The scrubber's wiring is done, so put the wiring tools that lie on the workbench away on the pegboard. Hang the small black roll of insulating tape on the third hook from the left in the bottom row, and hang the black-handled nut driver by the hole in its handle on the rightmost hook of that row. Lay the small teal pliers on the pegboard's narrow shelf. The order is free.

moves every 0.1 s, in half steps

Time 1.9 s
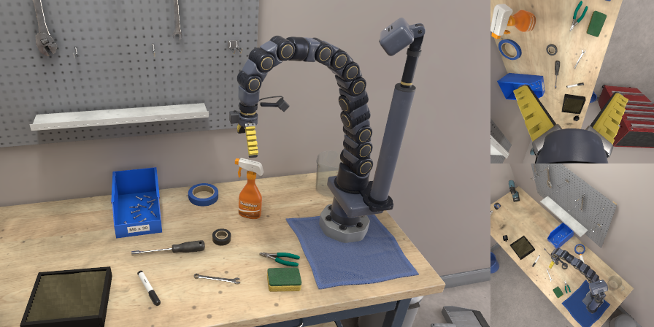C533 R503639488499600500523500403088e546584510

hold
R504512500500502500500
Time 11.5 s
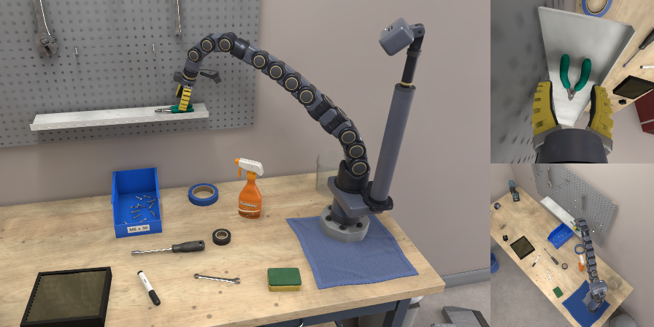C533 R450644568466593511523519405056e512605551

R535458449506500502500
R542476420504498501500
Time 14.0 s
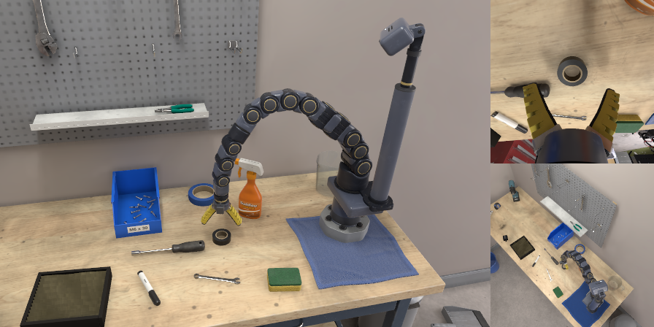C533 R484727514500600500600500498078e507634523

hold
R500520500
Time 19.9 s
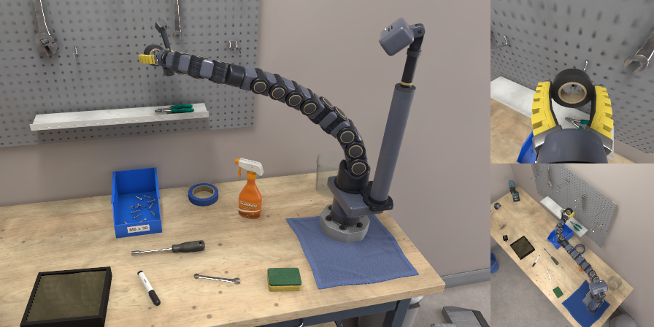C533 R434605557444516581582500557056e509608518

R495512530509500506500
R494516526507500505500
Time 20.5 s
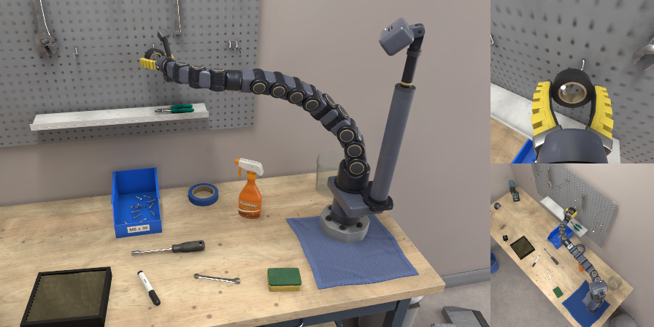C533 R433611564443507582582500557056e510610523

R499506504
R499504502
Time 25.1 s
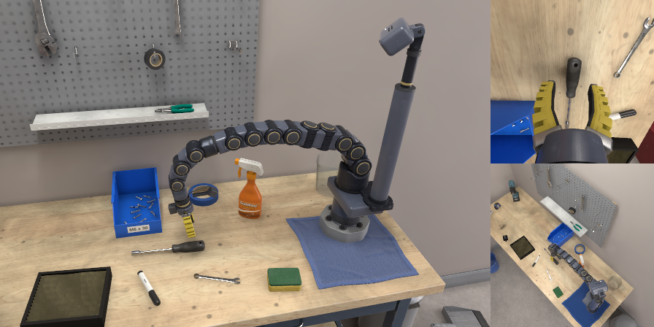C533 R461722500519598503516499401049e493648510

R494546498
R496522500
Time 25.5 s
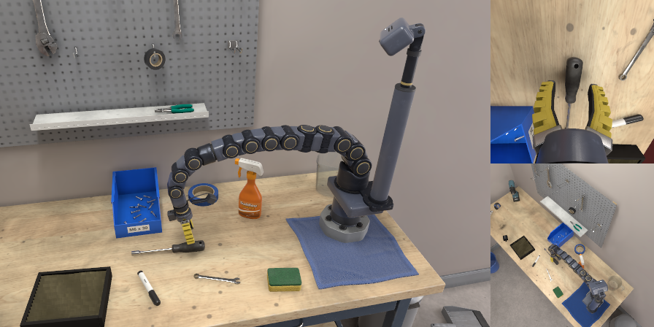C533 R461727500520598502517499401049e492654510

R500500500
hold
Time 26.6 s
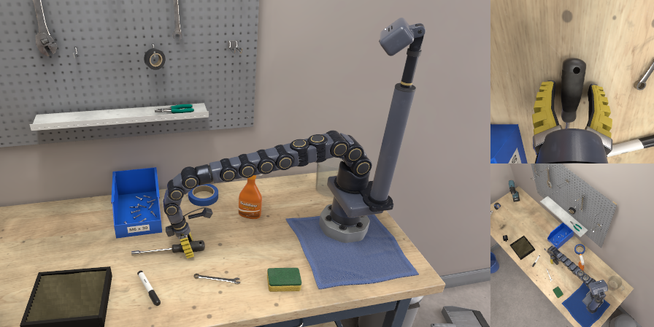C533 R460741499526596504516500401049e490674508

hold
R498502499500500500497
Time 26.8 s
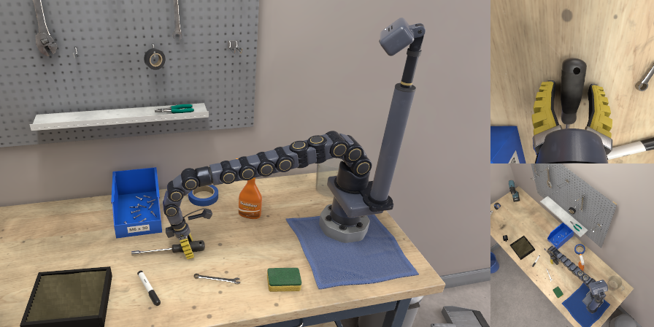C533 R460741499526596504516500401050e490675508

R498502499500500500490
R500502500499500502490
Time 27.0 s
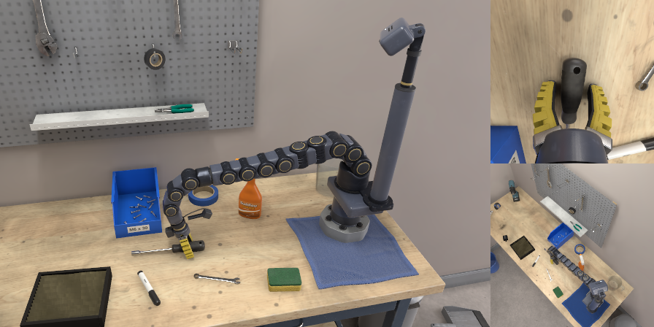C533 R460741499526596505516500401045e490676508

R501504498497500501460
R501504498498500499460
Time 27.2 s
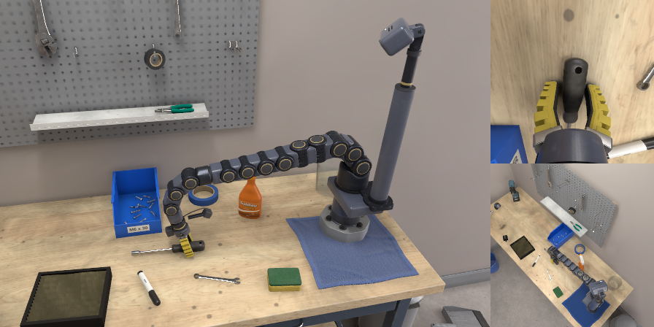C533 R460741500526597504516500401033e490674509

R503506493498498499470
hold
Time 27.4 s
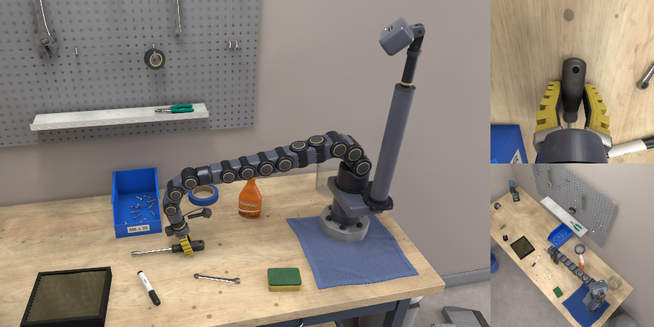C533 R460741500526596504516500401029e490675509

hold
hold
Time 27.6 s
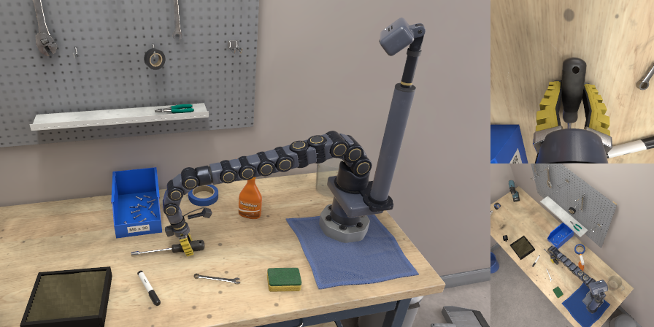C533 R460741500526596504516500401029e490675509

R504484495497500501500
R508458497498500506500
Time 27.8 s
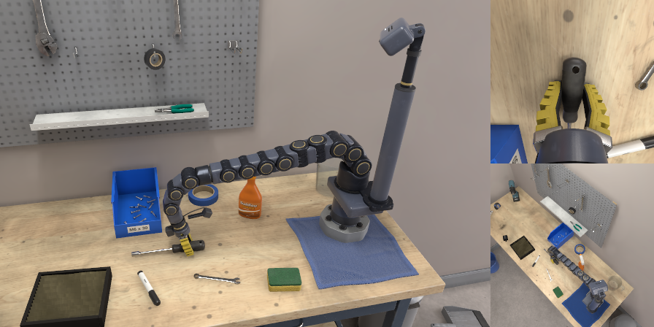C533 R460740499526596504516499401029e490673508

R507424503498500510500
R510400506498496510500
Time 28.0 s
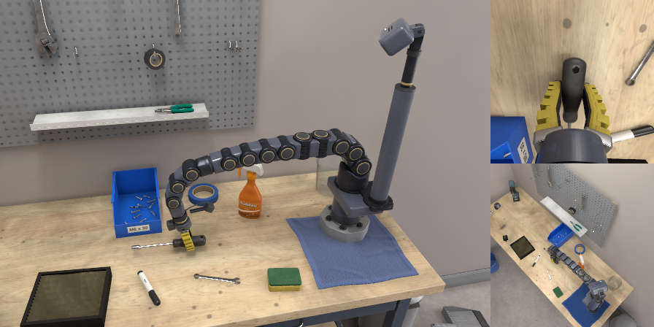C533 R461732499523597503516499401029e491661509

R518390515502486507500
R525390525506476502500
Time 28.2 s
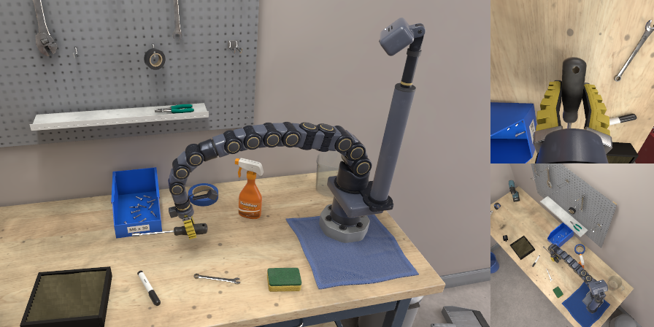C533 R463720501519598504521500402029e494647509

R532394534510466497500
R536396540513458494500
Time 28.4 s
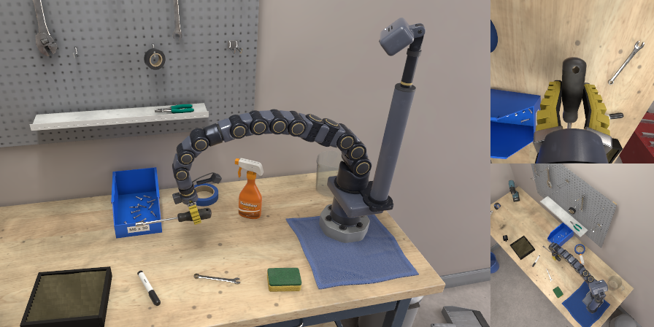C533 R466708504519598510533503406029e498636510

R539398543514456491500
R537396542516454491500
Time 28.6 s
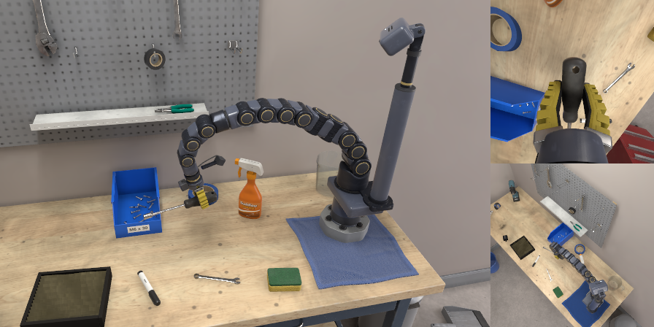C533 R470697509519596519548507413029e502626510

R539398543516454491500
R540398546514454491500
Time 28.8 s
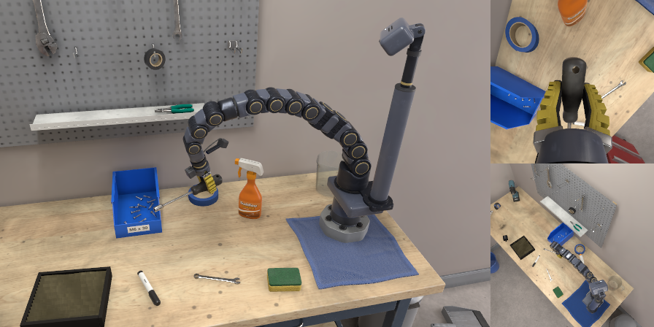C533 R475686514518594528563511423029e508617510

R537398542514454491500
R539398543515454489500
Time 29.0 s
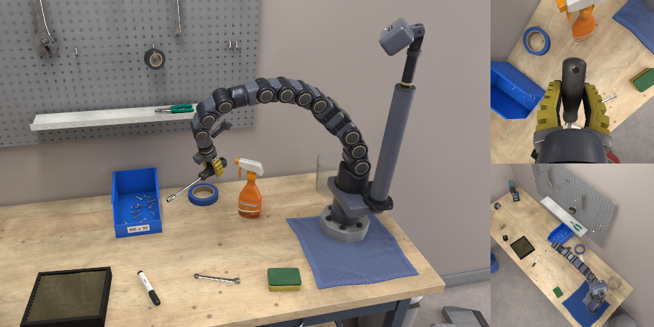C533 R479674519516592536576512436029e515609509

R539398543514454486500
R538396545514454486500
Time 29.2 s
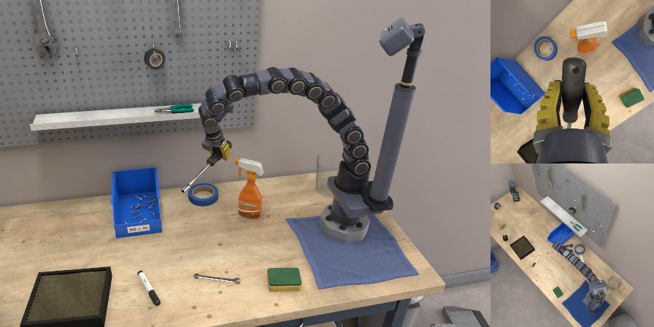C533 R484663524513589544587511451029e522602509

R536396544514454486500
R539398543515454484500
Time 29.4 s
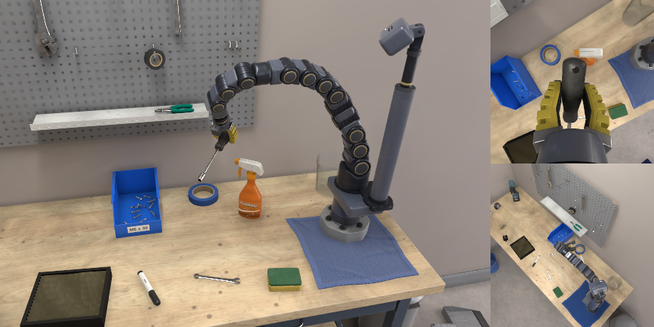C533 R488652528509586551594509468029e529596510

R539398543517454485500
R537400542515454484500
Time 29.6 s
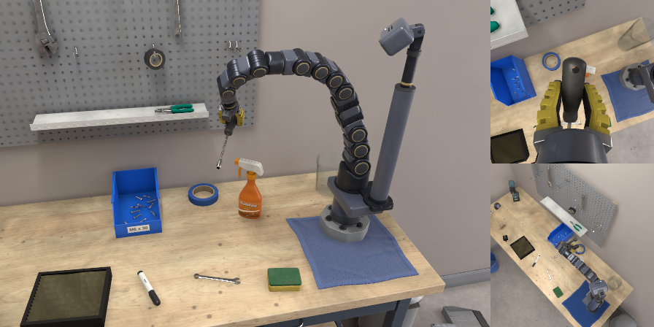C533 R493641533505582557599504485029e537590510

R537398542515454482500
R539398543515454482500
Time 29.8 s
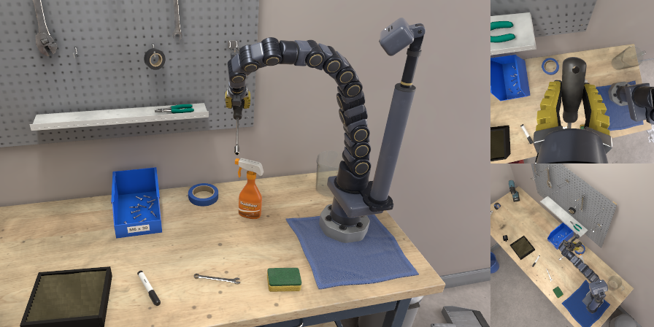C533 R497629538500578562600498503029e544585511

R538402541515456482500
R535404542515458484500
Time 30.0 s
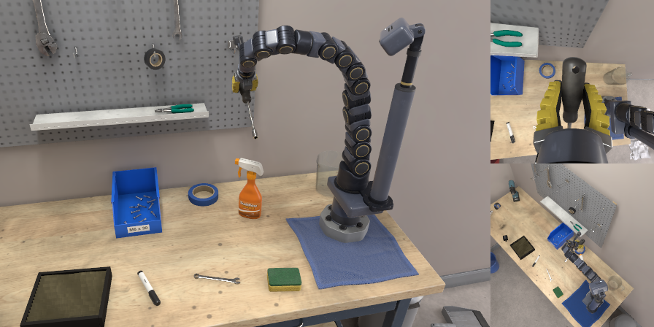C533 R501618543493574566598491519029e552581513

R522420547510468487500
R509436553506480491500
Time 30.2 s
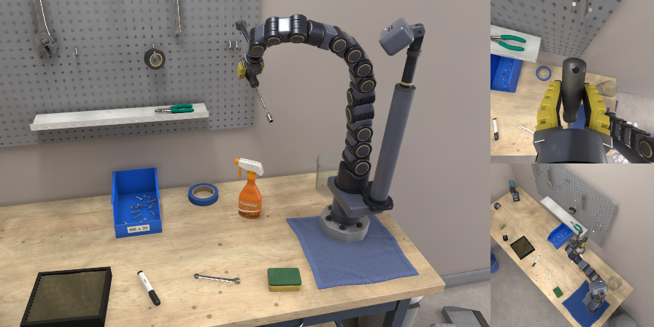C533 R504609548489572568594486531029e557578516

R501458548503490497500
R497476535
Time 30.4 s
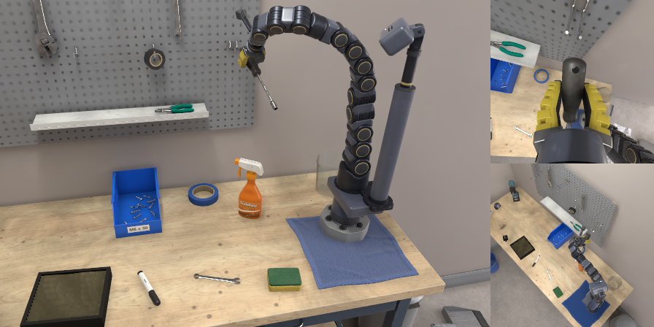C533 R505604553486571569592484535029e558576519

R497490518
hold
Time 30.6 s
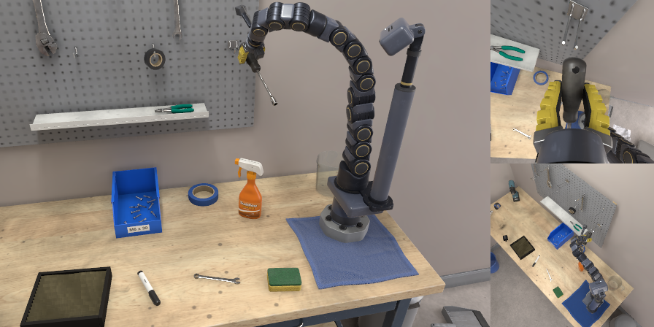C533 R504603556486571569592484535029e558576521

hold
hold
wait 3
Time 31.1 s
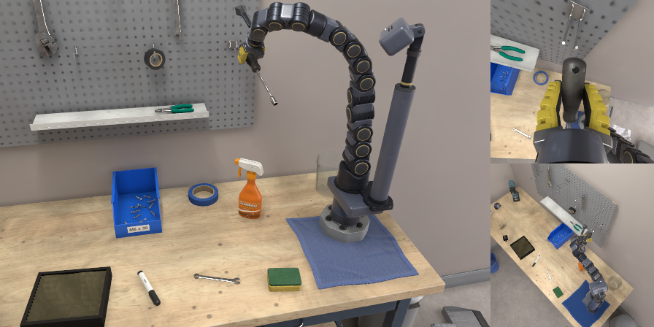C533 R504603556487571569592484535029e558576521

R496496509496500499500
R494492521494500498500
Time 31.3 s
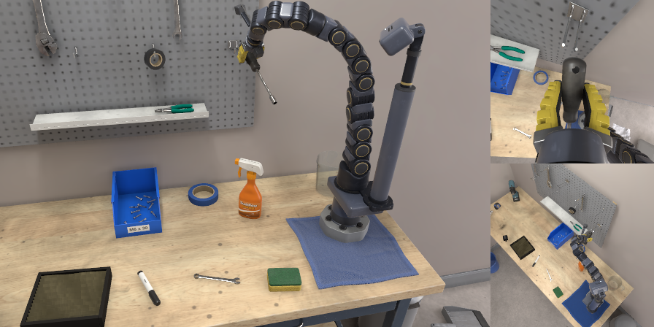C533 R504602557487573568592484535029e557576521

R494490528494502500500
R494490526
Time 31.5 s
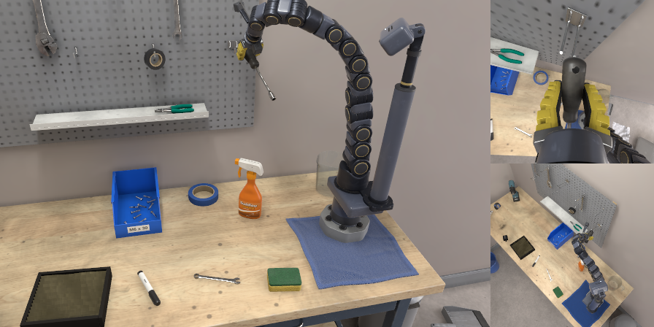C533 R503601560488574566593485534029e556575524

R494494521496500500500
R497500514
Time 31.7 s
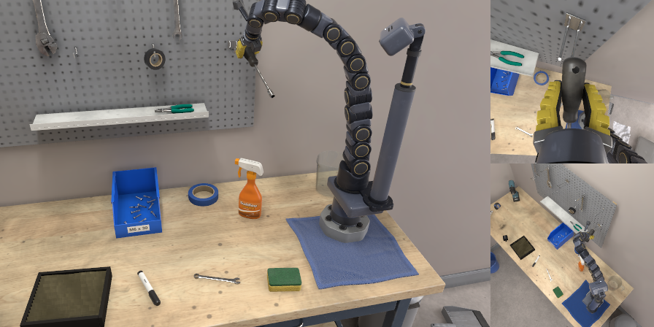C533 R502601562488575565593485535029e555575526

R497502507
hold
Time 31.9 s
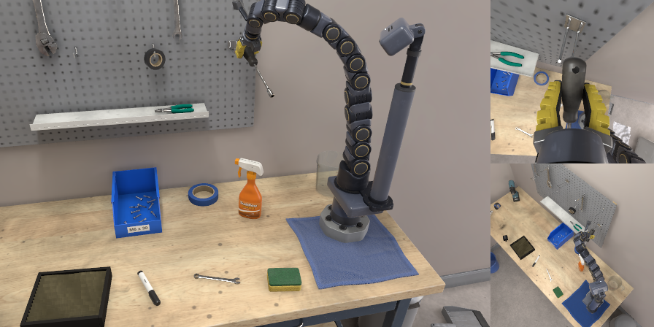C533 R502601563487575565593485535029e554575526

hold
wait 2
R500506504
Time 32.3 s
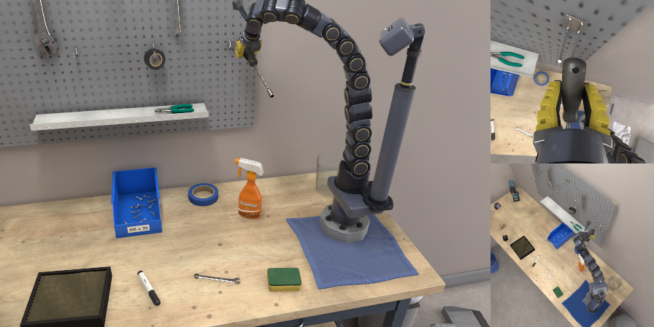C533 R502601563487575565592485535029e554575526

R502514507
R501518509
